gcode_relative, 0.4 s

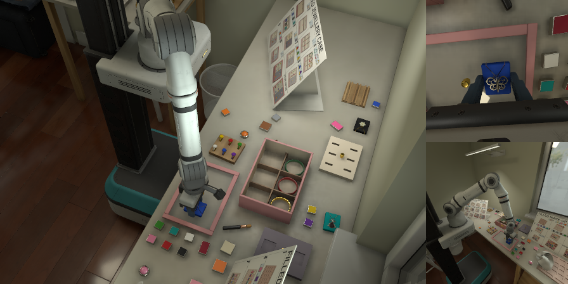R 354 -387 28, 0 0 -100, 0 -100 0, 48. Base. Camera 677 -993 1279, -24 55 -80, 92 39 0

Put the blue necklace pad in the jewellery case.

G91 G1 X-0.2 Y0.2 Z7.9 A0.0 B0.0 C0.0 S36.8
